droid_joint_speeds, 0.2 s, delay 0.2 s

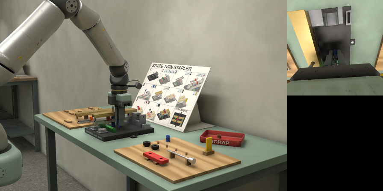R joints 10 38 25 100 -21 47 26, 566 83 51, 0 0 -100, 0 -100 0, 15. Torso joints 487. Base. Camera -118 -1070 373, 56 81 -16, 82 -57 0

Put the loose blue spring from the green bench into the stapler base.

[0.00, 0.01, 0.00, 0.00, 0.00, -0.01, 0.00, 1.00, 0.000, 0.000, 0.000, 0.00]
